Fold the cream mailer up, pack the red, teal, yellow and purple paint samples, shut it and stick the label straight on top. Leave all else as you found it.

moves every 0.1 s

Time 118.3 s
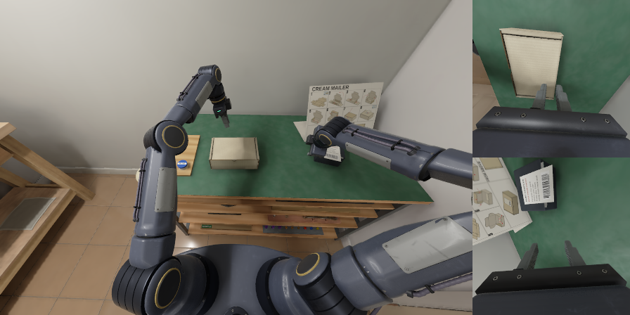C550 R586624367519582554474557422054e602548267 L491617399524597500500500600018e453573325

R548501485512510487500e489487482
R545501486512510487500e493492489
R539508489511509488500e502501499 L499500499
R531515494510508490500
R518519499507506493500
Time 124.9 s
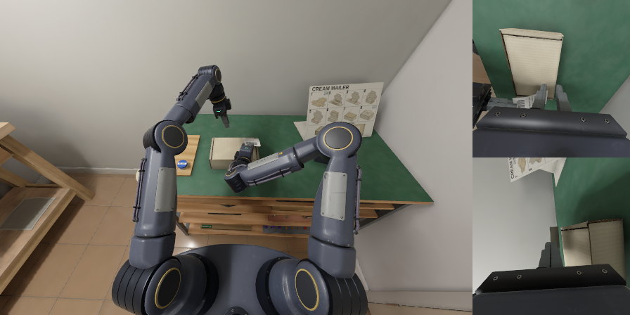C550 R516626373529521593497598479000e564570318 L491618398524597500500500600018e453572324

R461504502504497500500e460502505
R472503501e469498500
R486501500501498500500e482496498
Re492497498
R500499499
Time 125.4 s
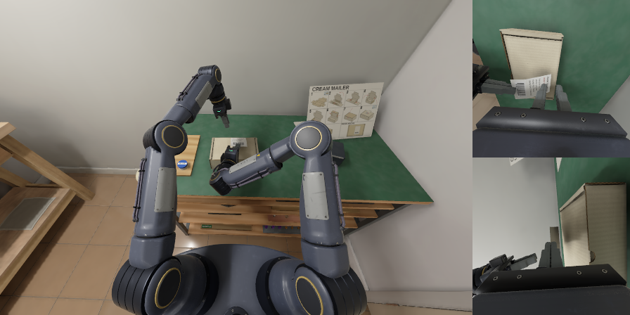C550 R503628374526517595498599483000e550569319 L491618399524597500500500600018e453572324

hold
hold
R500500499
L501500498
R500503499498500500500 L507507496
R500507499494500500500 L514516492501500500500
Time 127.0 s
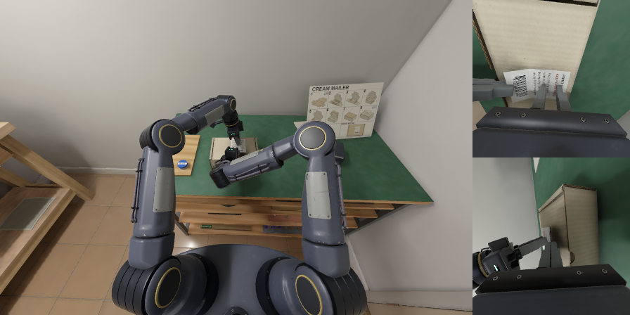C550 R503639375526541587498591458000e552570320 L505642393524597503500497600019e451571324

hold
hold
L500504499
hold
R499498495
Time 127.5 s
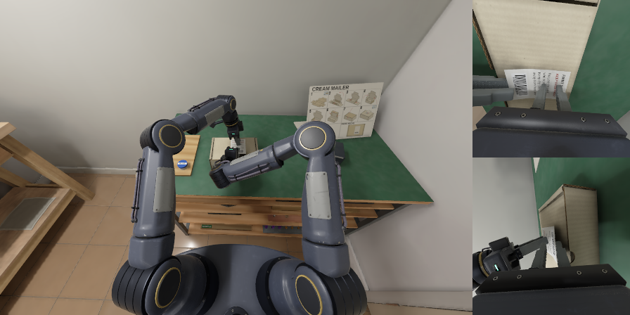C550 R503638375526541587498591458018e552570320 L504642393524597503500497600019e451572324

R498496491e500500500
R499492486e501497498
R502489482499501500500e504492495
R510486479497500500500e512486491
R521484479495500500500 L500503499
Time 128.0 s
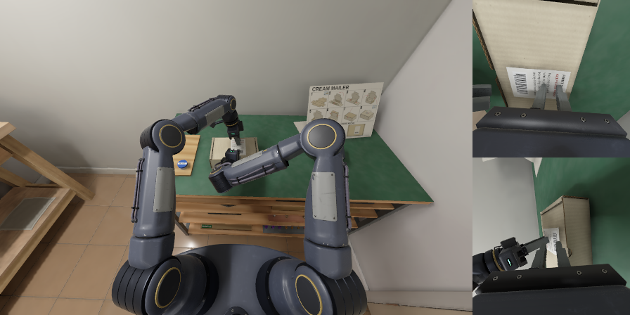C550 R504634367526543587498590456018e555567317 L505642393524597503500497600019e451572324

R530483481494500500500 L500498498
R534481484493501500540 L500492495
R536478488493501500540 L500489487
R536476492493500500540e541479467 L500490477e487484489
R533478495493500500540 L500494472
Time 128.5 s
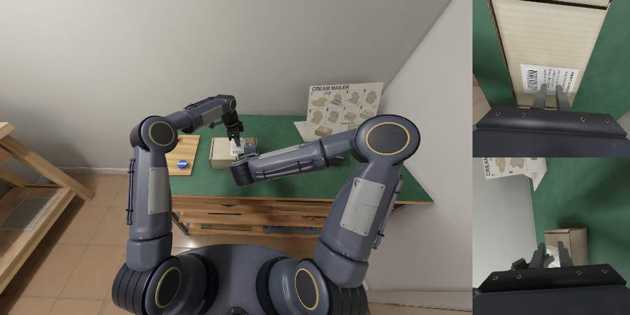C550 R523622360526554580498583445032e573554303 L504638386524597503500497600018e448567321

R528482497494500500540 L500497472
R520487498496500500531 L500503478
R513492499 L500509485
R505496500 L499513492
R501498499 L499512496
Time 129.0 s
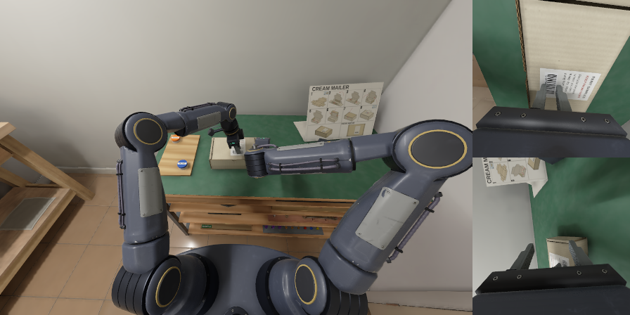C550 R531618359526558577498580440070e582549292 L504642378524597503500497600018e444561317

L499507498
R500499499 L500503498
L500497498
L499489499500500500540
L493479500501500500540
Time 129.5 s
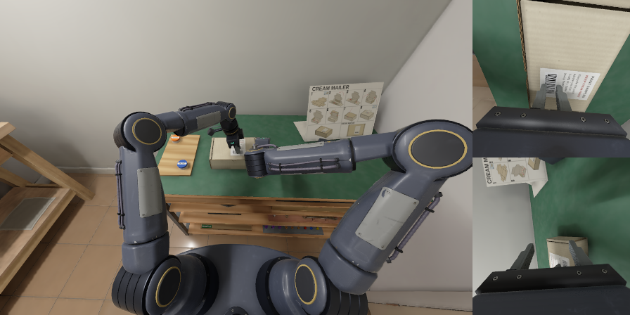C550 R531618359526558577498580440070e582548292 L504639378524597503500497600018e444561316

L484474501501500500540
L472476502502499500540
L463478503503499500540
L458479503503499500540
L458479503503499500540
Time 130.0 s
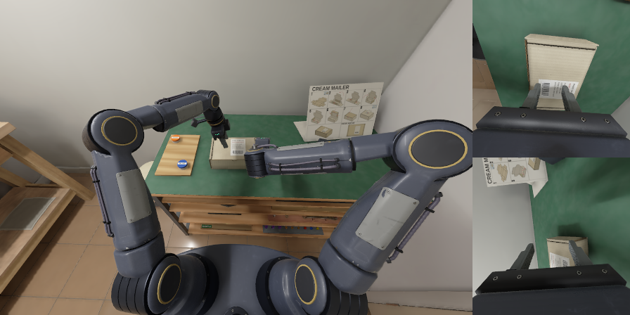C550 R531617359526558577498580441070e582548292 L487627380524597508498492600050e435555310

L457479504503499500527
L459480504503500500500
L464482503503500500500
L471485502503499500500
L480489501
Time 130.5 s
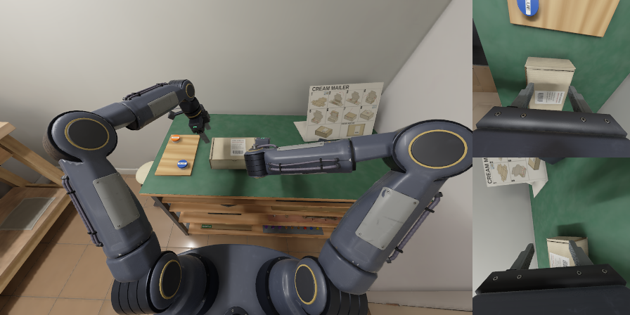C550 R531617359526558577498580441070e582548292 L468618382524596514497487599069e426551302

L488493501
hold
L498499499
hold
L500499499501500500500
L501499499
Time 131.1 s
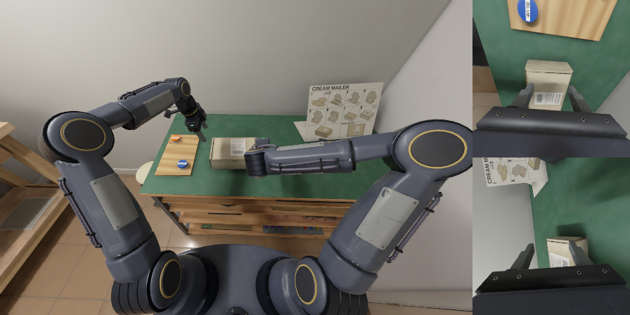C550 R531618359526558577498580441070e582548292 L466617382524596514497486599069e424551301

hold
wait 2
R501499499
L501499499
hold
hold
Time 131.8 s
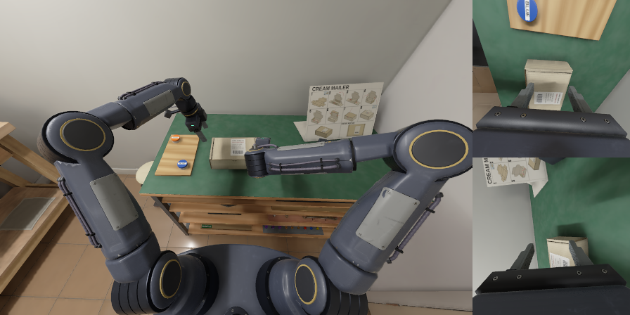C550 R531617359526558577498580441070e582548292 L466617382524596514497486599069e424550301

hold
hold
hold
hold
hold
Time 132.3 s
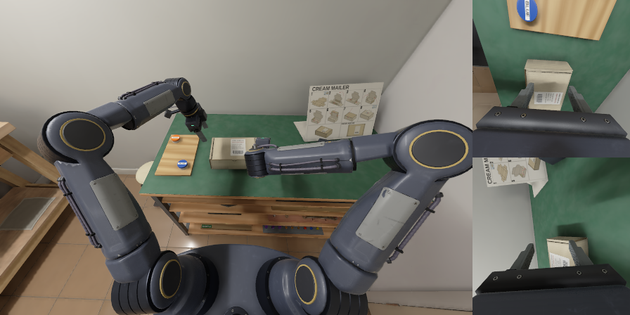C550 R531617359526558577498580441070e582548292 L466617382524596514497486599069e424550301

hold
hold
hold
hold
hold
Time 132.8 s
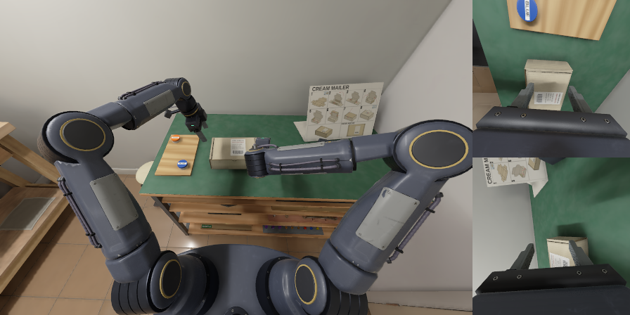C550 R531617359526558577498580441070e582548292 L466617382524596514497486599069e424550301

done
